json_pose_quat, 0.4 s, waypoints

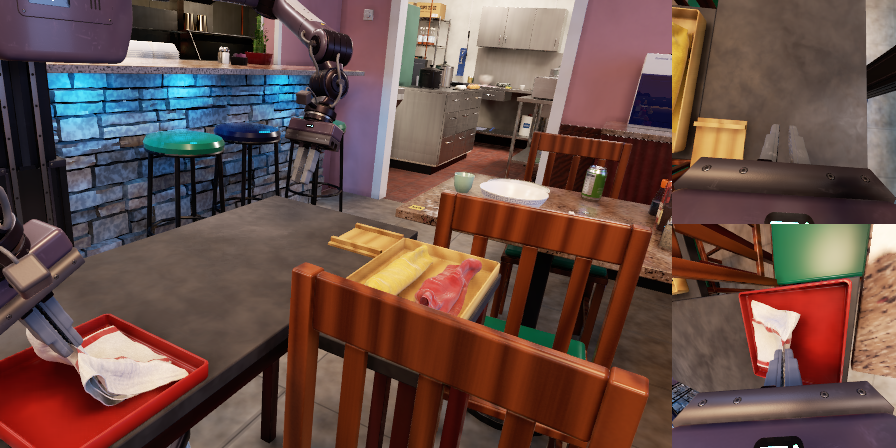R 513 -276 75, -1 44 -90, 2 -90 -44, 2. L 399 315 126, 1 -42 -91, -100 -1 0, 13. Base. Camera 964 -519 379, -46 82 -33, 85 51 8
{"right": {"position": [0.513, -0.276, 0.075], "rotation": [0.223, -0.975, -0.010, 0.003], "gripper": 0.002}, "left": {"position": [0.399, 0.315, 0.126], "rotation": [0.152, 0.692, -0.688, 0.155], "gripper": 0.013}, "base": [0.000, 0.000, 0.000]}

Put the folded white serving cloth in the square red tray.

{"right": {"position": [0.513, -0.282, 0.067], "rotation": [0.234, -0.972, -0.010, 0.003], "gripper": 0.003}, "left": {"position": [0.399, 0.315, 0.125]}, "base": [0.001, 0.001, 0.000]}
